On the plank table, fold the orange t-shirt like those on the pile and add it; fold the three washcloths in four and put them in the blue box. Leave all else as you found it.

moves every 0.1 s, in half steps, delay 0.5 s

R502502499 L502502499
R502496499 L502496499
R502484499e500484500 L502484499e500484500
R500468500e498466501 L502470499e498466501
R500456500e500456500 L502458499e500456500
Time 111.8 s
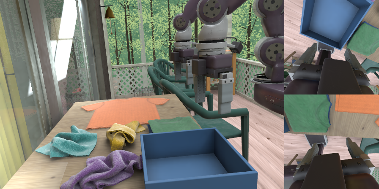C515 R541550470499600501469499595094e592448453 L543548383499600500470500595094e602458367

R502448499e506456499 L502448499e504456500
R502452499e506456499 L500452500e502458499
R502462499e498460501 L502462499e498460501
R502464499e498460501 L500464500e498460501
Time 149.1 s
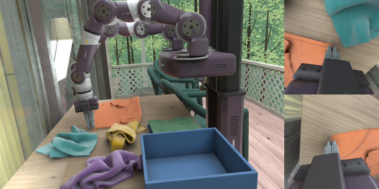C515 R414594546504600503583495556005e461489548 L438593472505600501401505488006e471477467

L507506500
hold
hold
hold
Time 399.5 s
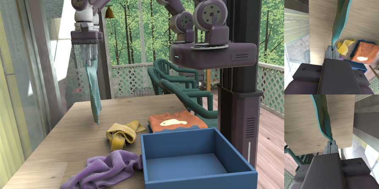C515 R441526518494600500401494492005e502432532 L445525464493600500599507508004e509433457

R512510530 L512508523
R515510528498502501500 L515510524
R520512521 L520514518499498498500
R526516515502500499500 L526516512
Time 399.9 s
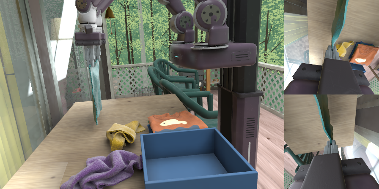C515 R443527525494600499401494492005e503431535 L448526470493600499599507508004e509433459

R528518511 L527518509
R529520508 L529520508501500497500
R527520509 L529520508
R527520509501502497500 L529520508501500497500
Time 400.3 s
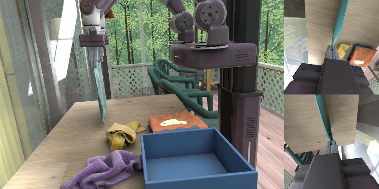C515 R445529531493600499401493492005e504430538 L450528475493600499599507508004e510433462

R530520507 L529520505501500497500
R533520503501500497500 L533520503
R534520502500500496500 L533520503501500497500
R533520503500500496500 L534520502500500496500
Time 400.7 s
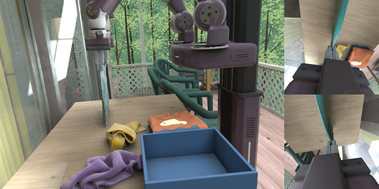C515 R451534534494600499401494492005e506429539 L456532477494600499599506508004e512433463

R533522503 L534520502501498494500
R534522502502500496500 L532520502501498494500
R532520502501500494500 L533522501
R534520502 L533522501501500497500
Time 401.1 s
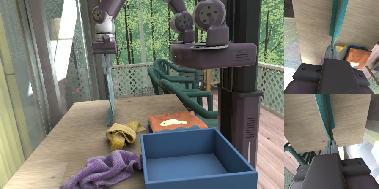C515 R457538535496600500400496492005e507429540 L462537478495600500600505508004e513433464

R535522504501502497500 L534522502500500496500
R535524504501502497500 L537522503500500496500
R534524502500500496500 L537522503500500496500
R534522502500500496500 L536524501
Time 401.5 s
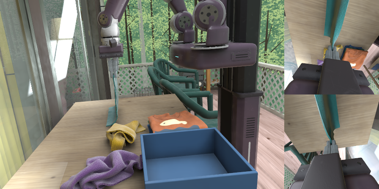C515 R464542536498600500400498492005e507429540 L469541479499600500600501508004e514433465

R537524503501500494500 L536524501501500497500
R537524503 L534522502501500494500
R537524503501500497500 L534522502
R533522503501500497500 L534524502500500496500
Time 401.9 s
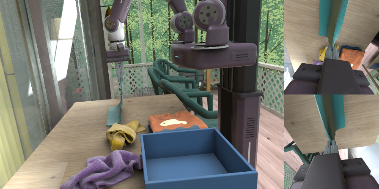C515 R471547536501600500400501492005e508430540 L476546480501600500600499508004e515433466

R533522503501502494500 L534524502500500496500
R530522503501502494500 L532522502501500494500
R527522502500500496500 L529520501501500494500
R529522501500500496500 L529520501501498494500
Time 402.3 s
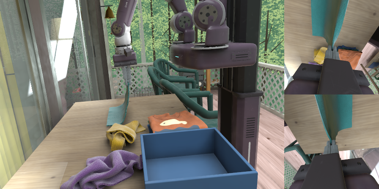C515 R479552537504600500400504492004e507432540 L483551480504600500600496508004e515435467

R530522503501500494500 L529522501501498494500
R530520503501500494500 L529522501500500496500
R527520502501500494500 L529522501500500496500
R525520503 L527520502501500494500
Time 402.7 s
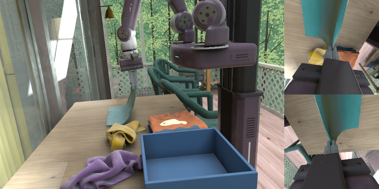C515 R485557537507600501401507492004e506434539 L490556481507600500599493508004e515436469

R517512501501500497500 L517512501
hold
R503502501
hold
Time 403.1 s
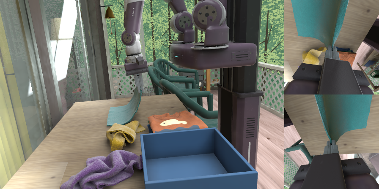C515 R492561538510599501401510492004e504436539 L496560481510599500599490508004e514439470

hold
hold
R489502497 L491502496499500498500
R476502496501500497500 L478504495500500496500
R471504495500500496500 L471504495
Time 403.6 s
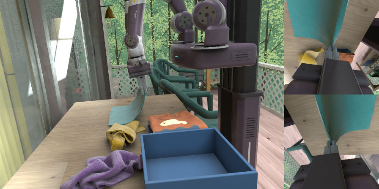C515 R494563538512599501401512492004e503438539 L499562481512599501599488508004e514440471

R471504495 L471504495501500497500
R472502496501500497500 L472504496501500497500
R474502495501500497500 L474504495500500496500
R471506495500500496500 L472506493
R471510495501500494500 L471510495500500496500
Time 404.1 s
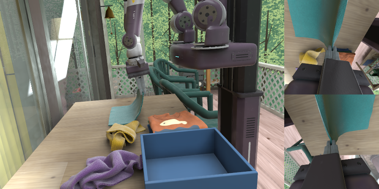C515 R492563538513599501401513492004e502439539 L497562481513599501599487508004e512441470

R470510497 L472510496500500496500
R470508497501500497500 L472510496500500496500
R472508496500500496500 L472510496501500497500
R472510496500500496500 L471510495501500497500
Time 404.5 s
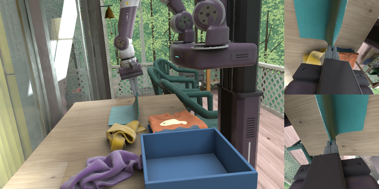C515 R485564537515599501401515492004e499441538 L490563480516599501598484508004e508444469

R472514496501500494500 L469514496500500496500
R471518495501500494500 L472518496501500494500
R471520495500500496500 L472520496501500494500
R472520496501500497500 L472520496
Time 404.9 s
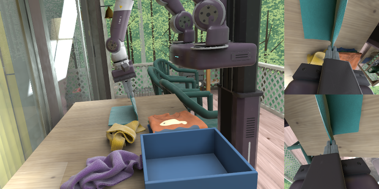C515 R479565536518598502402518492004e495445538 L484564479519598501598481508004e504448468

R471520499501500497500 L472520496500500496500
R473520498500500496500 L472520496
R475522497 L476524496501500497500
R479524496501500497500 L480526498501500497500
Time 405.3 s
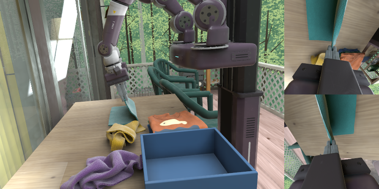C515 R472568535523597502403523492004e490450537 L477567478523597501597477508004e499453467

R480524498 L482526497
R480524498 L480524498
R482526497501500497500 L482524497501500497500
R483526499 L482526497
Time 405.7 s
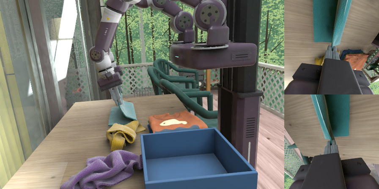C515 R465572534526597502404526492004e486457537 L470571477526597501596474508004e494460467

R483528499 L485530498
R487532498500500500500 L490534499
R490534499 L490534499500500500500
R490534499500500500500 L490532499
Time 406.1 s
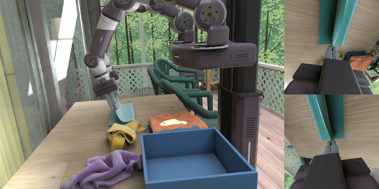C515 R460578534527596502404527492004e482464537 L465577477527596502596473508004e491467466

R494522499 L494522499
L500508500
hold
hold
